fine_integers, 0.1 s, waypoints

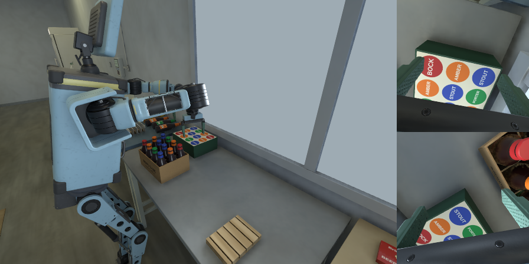R 502 -99 965, -1 -6 -100, -95 32 -1, 110. L 622 225 956, 1 -1 -100, 100 1 1, 110. Base. Camera -82 -933 1444, 54 73 -42, 79 -61 -3
50191,-9862,96468,17984,-25174,623,10992,62154,22466,95602,22070,22192,21,10989,0,0,0

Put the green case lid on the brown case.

55191,-9908,95468,19962,-23969,463,10992,62105,22433,95738,22023,22169,-27,10989,0,0,-2
